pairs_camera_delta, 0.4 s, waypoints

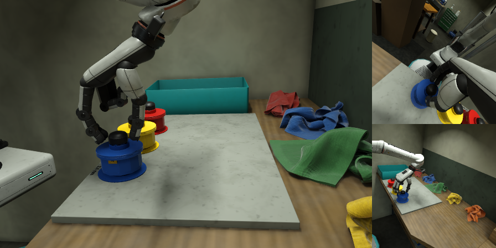R -143 17 603, 6 95 31, -99 3 10, 50, tips 21 31 177, 34 101 178, 9 102 178, -14 57 88, -31 56 80. Base. Camera 1095, -5 -95 -30

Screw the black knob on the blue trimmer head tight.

position x=+0 y=+0 z=+0 rotation rx=-3.4 ry=-49.4 rz=-15.4 grip=+1 thumb thumb_x=+0 thumb_y=+0 thumb_z=+0 index index_x=+0 index_y=+1 index_z=+0 middle middle_x=+0 middle_y=-1 middle_z=+0 ring ring_x=+0 ring_y=+0 ring_z=+5 little little_x=+0 little_y=+0 little_z=+5 | base forward=+0 left=+0 turn_left=+0.0
